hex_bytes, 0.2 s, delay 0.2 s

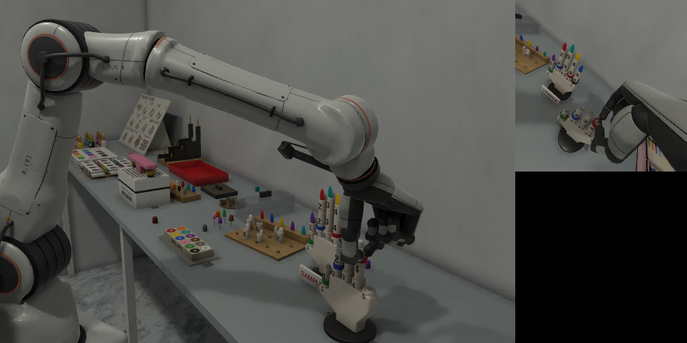R 199 355 727, 0 100 4, 73 -3 68, 5, tips 24 46 155, 25 82 157, 9 62 94, -14 59 84, -31 58 76. Base. Camera 508, 0 26 97, 100 -2 0

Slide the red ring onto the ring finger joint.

8017FE884800800800FFF800800800800800800800800800800800800800800800800800800
